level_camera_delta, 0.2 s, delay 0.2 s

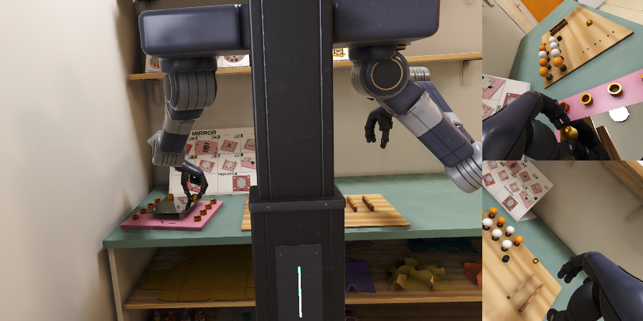R 420 206 1177, -3 99 14, -21 -14 97, 50, tips 15 14 124, 24 79 126, 6 79 125, -10 41 66, -22 39 60. L -200 402 1364, 0 100 0, -100 0 -9, 23, tips 16 -27 125, 24 -65 125, 5 -65 125, -10 -41 57, -22 -40 52. Base. Camera 460, -1 20 98, 100 6 0

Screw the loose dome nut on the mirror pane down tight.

R500500499500500500499t500500500i501500500r500500500l500500500 L500500499500485500501t499500500i500500500m500499500r500500500l501499500 B500500500
